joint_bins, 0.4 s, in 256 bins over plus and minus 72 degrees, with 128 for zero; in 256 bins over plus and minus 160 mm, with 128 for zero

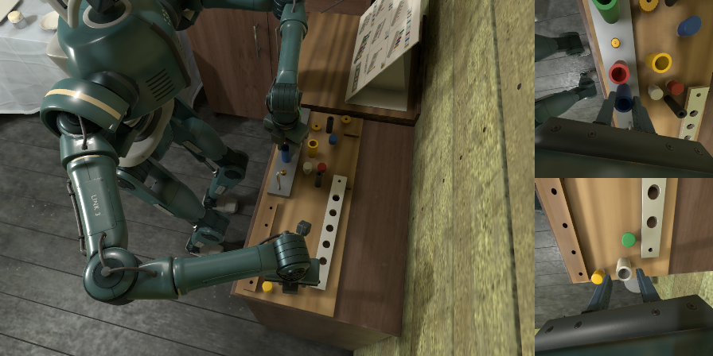R joints 77 59 -85 85 -96 83 -71, 498 -372 87, 0 0 -100, 99 13 0, 42. L joints 84 13 -97 95 -96 83 -29, 407 -16 87, 0 0 -100, 92 -38 0, 28. Torso joints 394. Base. Camera 543 -555 917, -18 46 -87, 97 24 -7

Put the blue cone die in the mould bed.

128 128 128 128 128 128 128 97 127 128 127 127 127 127 128 0 128 128 128 128
